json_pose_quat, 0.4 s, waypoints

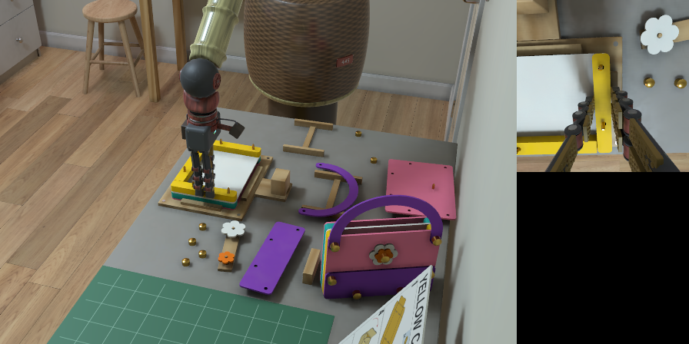R 466 -624 62, 0 1 -100, 65 -76 -1, 23. Base. Camera 1582 -1210 973, -69 45 -57, 55 84 0
{"arm": {"position": [0.466, -0.624, 0.062], "rotation": [0.007, -0.938, -0.346, -0.002], "gripper": 0.023}, "base": [0.000, 0.000, 0.000]}

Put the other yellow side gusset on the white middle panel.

{"arm": {"position": [0.467, -0.624, 0.061], "rotation": [0.008, -0.939, -0.345, -0.001], "gripper": 0.035}, "base": [0.001, 0.000, 0.000]}
